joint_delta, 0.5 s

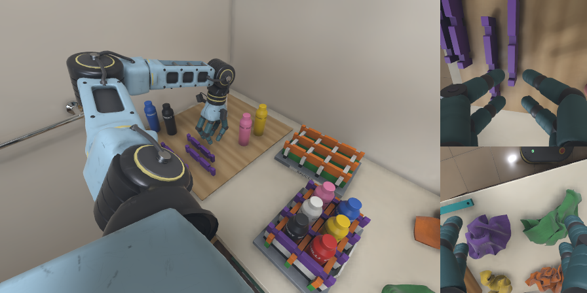R joints -8 126 23 119 -53 83 127, 378 -285 1163, 0 0 -100, 0 100 0, 112, tips 19 -66 131, 19 66 131, -19 66 131, -19 -66 131. L joints 55 102 -67 98 -82 88 10, 305 545 984, -19 -5 -98, 95 23 -20, 19, tips 19 18 131, 19 -18 131, -19 -17 131, -19 18 131. Torso joints 750. Base. Head 62 45. Camera 90 73 1453, 33 62 -71, 88 -47 0

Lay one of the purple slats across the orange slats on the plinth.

R501500500500500500500500 L478503452478498444465499t500500499i500500500m500500500r500500500 B500500500
